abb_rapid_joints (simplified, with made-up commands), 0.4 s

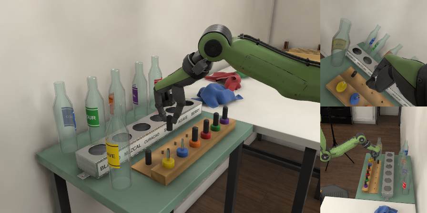R joints 3 9 111 -77 15, 494 -219 942, 0 0 -100, 98 -22 0, 4, tips 16 32 124, 16 57 125, 6 45 63, -10 42 56. Torso joints 844. Base. Camera 330 396 1237, 27 -88 -38, -96 -29 -1
MoveAbsJ [2.8,8.9,110.6,-77.2,14.9], v10, fine, tool0;
g_MoveTo 3.8;
Set_thumb [15.7,32.4,124.1];
Set_index [16.2,57.2,125.5];
Set_middle [6.4,45.3,63.1];
Set_ring [-10.0,42.4,56.0];
Set_torso [843.6];
Set_base [0.0,0.0,0.0];

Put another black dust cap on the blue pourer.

MoveAbsJ [-3.5,7.4,116.4,-76.8,12.3], v150, fine, tool0;
g_MoveTo 0.0;
Set_thumb [17.1,44.4,120.8];
Set_index [18.1,45.1,121.2];
Set_middle [6.3,45.3,63.2];
Set_ring [-10.8,43.0,55.3];
